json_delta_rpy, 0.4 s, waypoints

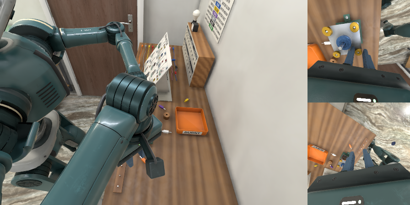R 362 -298 318, 0 0 -100, -89 -46 0, 26. L 410 -8 117, 0 -1 -100, -81 59 0, 25. Base. Camera 344 -461 687, 20 66 -72, 97 -23 7

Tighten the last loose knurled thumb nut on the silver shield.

{"right": {"position": {"x": 0.4, "y": 0.1, "z": 1.7}, "rotation": {"roll": 0.0, "pitch": 0.1, "yaw": -0.1}}, "left": {"position": {"x": 0.8, "y": -0.6, "z": 2.6}, "rotation": {"roll": 0.0, "pitch": 0.5, "yaw": 51.3}}, "base": {"forward": 0.0, "left": 0.2, "turn_left": 0.0}}
